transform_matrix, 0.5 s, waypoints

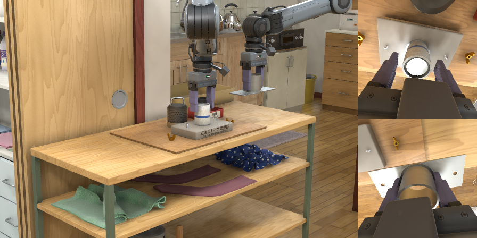R 95 -107 155, 0 0 -100, -3 -100 0, 60. L 162 91 100, 0 0 -100, -3 -100 0, 72. Base. Camera -1145 1604 547, 66 -71 -24, -73 -68 0
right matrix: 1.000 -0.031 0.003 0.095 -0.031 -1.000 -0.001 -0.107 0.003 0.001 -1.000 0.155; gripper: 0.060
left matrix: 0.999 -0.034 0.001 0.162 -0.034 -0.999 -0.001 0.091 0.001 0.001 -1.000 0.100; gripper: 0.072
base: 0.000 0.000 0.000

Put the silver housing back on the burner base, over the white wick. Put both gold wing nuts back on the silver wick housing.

right matrix: 0.999 -0.033 0.003 0.097 -0.032 -0.999 -0.007 -0.101 0.003 0.007 -1.000 0.155; gripper: 0.050
left matrix: 0.999 -0.032 -0.001 0.166 -0.032 -0.999 0.001 0.167 -0.001 -0.001 -1.000 0.140
